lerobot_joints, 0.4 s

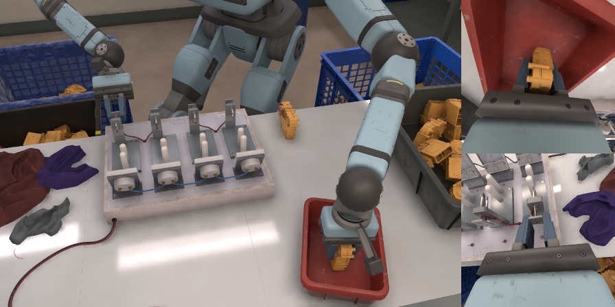R joints 74 21 -98 96 18 -36 67, 634 73 114, 61 62 -50, 71 -70 0, 19. L joints 57 56 -55 53 72 -84 26, 657 694 53, 1 -1 -100, 56 -83 1, 29. Torso joints 236. Camera 1174 775 753, -61 -40 -68, -55 84 0
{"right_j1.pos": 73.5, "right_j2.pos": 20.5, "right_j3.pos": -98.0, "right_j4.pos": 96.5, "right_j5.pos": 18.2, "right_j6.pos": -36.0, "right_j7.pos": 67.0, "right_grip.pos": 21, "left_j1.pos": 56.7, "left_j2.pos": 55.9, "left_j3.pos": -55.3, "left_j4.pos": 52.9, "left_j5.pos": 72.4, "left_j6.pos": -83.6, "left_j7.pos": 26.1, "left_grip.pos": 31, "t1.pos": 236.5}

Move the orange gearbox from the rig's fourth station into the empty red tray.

{"right_j1.pos": 73.5, "right_j2.pos": 20.7, "right_j3.pos": -98.0, "right_j4.pos": 96.6, "right_j5.pos": 18.2, "right_j6.pos": -36.1, "right_j7.pos": 67.0, "right_grip.pos": 14, "left_j1.pos": 55.7, "left_j2.pos": 54.9, "left_j3.pos": -55.3, "left_j4.pos": 51.3, "left_j5.pos": 72.1, "left_j6.pos": -82.1, "left_j7.pos": 25.5, "left_grip.pos": 59, "t1.pos": 236.5}
